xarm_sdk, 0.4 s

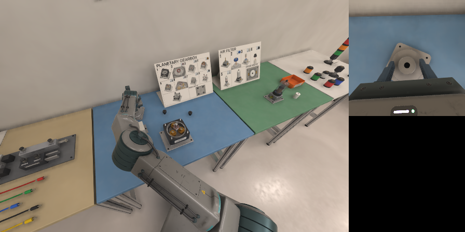R 413 691 53, 31 42 -85, 81 -59 1, 62. Base. Head 26 50. Camera -7 184 689, 58 28 -77, 44 -90 0
arm.set_servo_cartesian([412.7, 691.5, 53.2, 179.5, -31.4, 54.2])
arm.set_gripper_position(483)
base.move(0.0, 0.0, 0.0)
head.move(25.9, 50.0)

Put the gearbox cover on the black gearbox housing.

arm.set_servo_cartesian([413.4, 692.8, 35.1, 179.5, -31.5, 54.2])
arm.set_gripper_position(174)
